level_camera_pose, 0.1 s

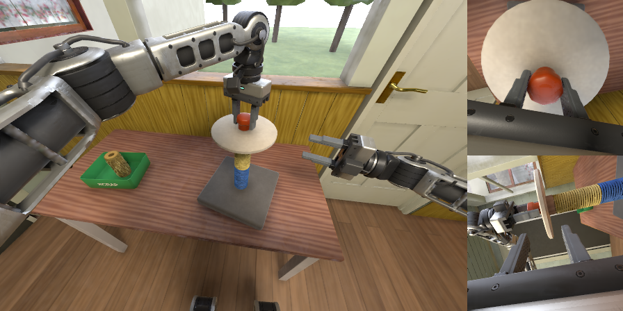R 207 279 316, -91 0 42, 0 100 0, 50. L 32 249 394, 0 100 0, -81 0 58, 44. Base. Head 3 44. Camera 601, 0 70 71, 100 0 0
R552570329409500542500600500050 L508562349500600500419500558044 B500500500 E500500

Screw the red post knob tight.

L508562348500600500417500556056 E501499
